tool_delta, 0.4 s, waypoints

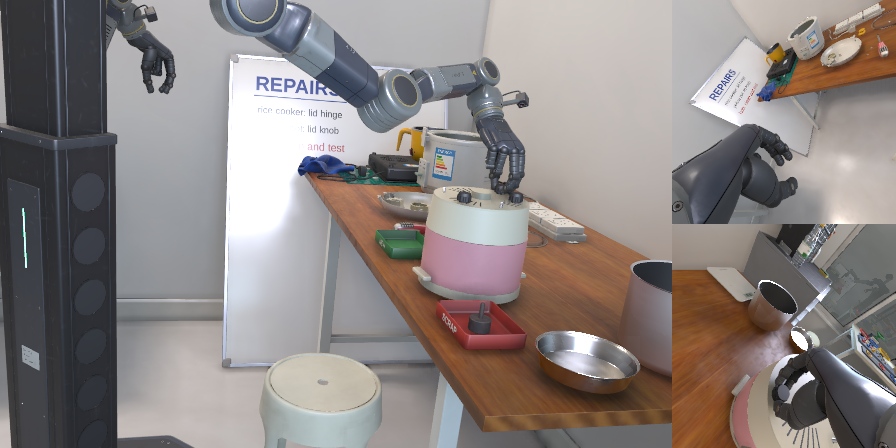R 363 253 1259, 0 100 0, 38 0 -93, 18, tips 12 31 124, 24 64 125, 6 65 125, -10 43 56, -22 42 51. L -428 147 1578, 0 100 0, -60 0 -80, 23, tips 15 -28 124, 24 -66 126, 7 -66 125, -10 -40 66, -22 -39 60. Base. Camera 460, 2 28 96, 100 -9 0

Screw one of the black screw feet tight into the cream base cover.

R498501500500500505485t503506498i499497499m500497498r500500500l500500500 L500501500500500500501t500500500i500500500m500500500r500500500l500500500 B500500500
